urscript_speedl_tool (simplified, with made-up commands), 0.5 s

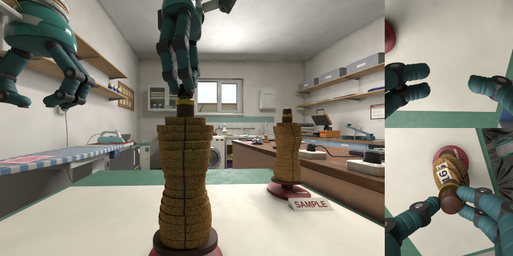R -11 -69 224, 2 100 0, -32 1 -95, 17, tips 0 -17 144, 12 17 146, -12 17 146. L -236 -31 213, -1 100 -1, -100 -1 -2, 38, tips 0 28 129, 12 -27 131, -12 -27 131. Base. Head -1 0. Camera 233, 0 0 100, 100 0 0

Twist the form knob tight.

right: speedl(in_tool([0.005, 0.001, 0.000, -0.01, 0.00, 2.11]), a=5)
right: rq_move(250)
right: set_thumb([0.000, 0.000, 0.000])
right: set_index([0.000, 0.000, 0.000])
right: set_middle([0.000, 0.000, 0.000])
left: speedl(in_tool([0.000, 0.000, 0.000, 0.00, 0.00, 0.00]), a=5)
left: rq_move(179)
left: set_thumb([0.000, 0.000, 0.000])
left: set_index([0.000, 0.000, 0.000])
left: set_middle([0.000, 0.000, 0.000])
set_base([0.000, 0.000, 0.000])
set_head([0.00, 0.00])
